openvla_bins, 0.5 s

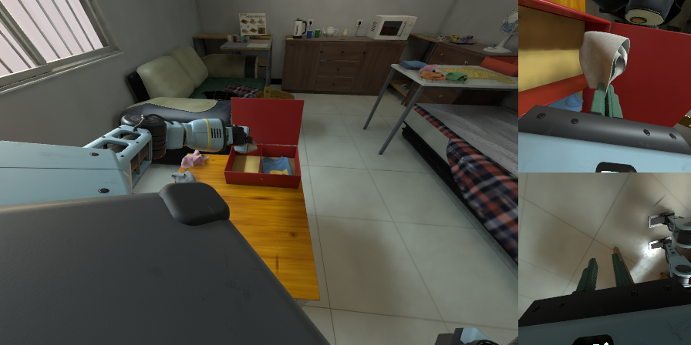R 378 412 374, -1 70 71, -78 44 -45, 27. L -60 -159 881, 15 -9 98, 12 -99 -11, 4. Base. Head 50 45. Camera 1234, 0 -71 -71

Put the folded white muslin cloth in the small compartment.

128 128 128 128 128 128 63 132 140 175 114 125 129 15 128 128 128 128 128
